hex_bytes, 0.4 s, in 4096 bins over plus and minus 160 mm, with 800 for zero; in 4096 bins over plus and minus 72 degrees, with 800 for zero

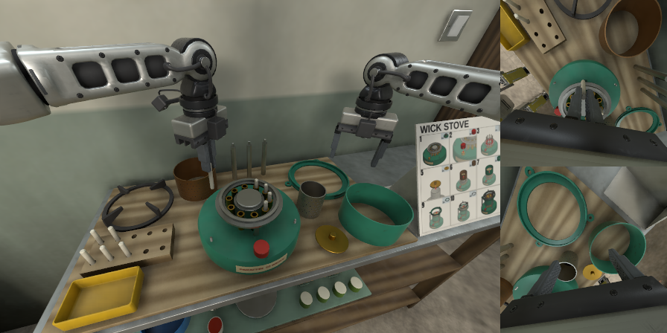R 274 269 427, 0 100 0, 89 0 -45, 90. L -94 244 356, 0 100 0, 46 0 89, 9. Base. Camera 453, 0 58 82, 100 0 0

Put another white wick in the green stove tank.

8008008008008008002E9599AA6825800800800F26800800800
